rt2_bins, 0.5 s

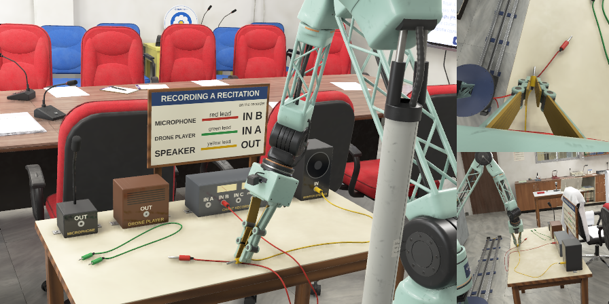R 571 153 31, -3 36 -93, 100 9 0, 13. Base. Camera -739 888 780, 85 -44 -29, -44 -90 5

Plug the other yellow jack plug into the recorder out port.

0 137 117 164 124 128 111 255 128 128 128
